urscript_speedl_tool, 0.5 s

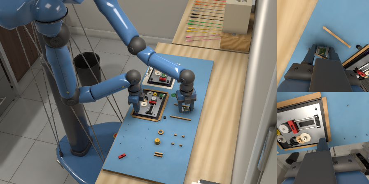R -97 1341 1254, 0 100 1, -30 1 -95, 0. L 159 1363 1258, 0 100 0, -99 0 -12, 48. Base. Camera 1400, -5 70 72, 100 7 0

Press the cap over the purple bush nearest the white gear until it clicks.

speedl(in_tool([-0.002, 0.000, 0.023, 0.00, 0.00, 0.00]), a=5) # right
rq_move(255) # right
speedl(in_tool([0.000, 0.000, 0.000, 0.00, 0.00, 0.00]), a=5) # left
rq_move(124) # left
set_base([0.000, 0.000, 0.000])
